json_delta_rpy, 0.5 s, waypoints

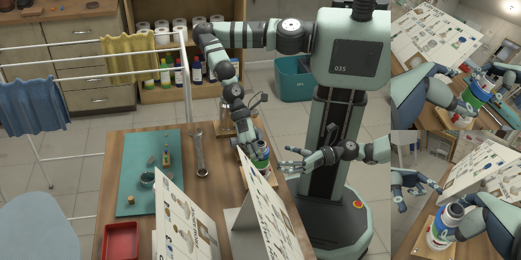R 408 -251 132, -7 44 -89, 99 15 0, 52, tips 13 5 105, 20 70 105, 5 70 105, -8 36 46. L 411 -171 123, -12 -99 -9, -99 12 0, 78, tips 13 7 104, 20 -82 107, 5 -86 105, -8 -34 56. Base. Camera 1326 -134 950, -74 -26 -62, -29 95 -6

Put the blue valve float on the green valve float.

{"right": {"position": {"x": 1.0, "y": -0.5, "z": -3.4}, "rotation": {"roll": -0.7, "pitch": -0.4, "yaw": -0.1}, "grip": 0.46, "thumb": {"thumb_x": 0.8, "thumb_y": 17.6, "thumb_z": -1.0}, "index": {"index_x": -0.7, "index_y": -9.1, "index_z": -0.8}, "middle": {"middle_x": -0.1, "middle_y": -8.2, "middle_z": -1.6}, "ring": {"ring_x": 0.0, "ring_y": -0.9, "ring_z": 0.8}}, "left": {"position": {"x": -0.2, "y": 0.4, "z": -0.1}, "rotation": {"roll": -0.3, "pitch": 0.2, "yaw": 0.4}, "thumb": {"thumb_x": 0.1, "thumb_y": 0.1, "thumb_z": 0.0}, "index": {"index_x": 0.3, "index_y": -3.7, "index_z": -1.3}, "middle": {"middle_x": 0.0, "middle_y": 0.4, "middle_z": -0.1}, "ring": {"ring_x": -0.3, "ring_y": 0.0, "ring_z": 0.7}}, "base": {"forward": 0.0, "left": -0.3, "turn_left": 0.0}}
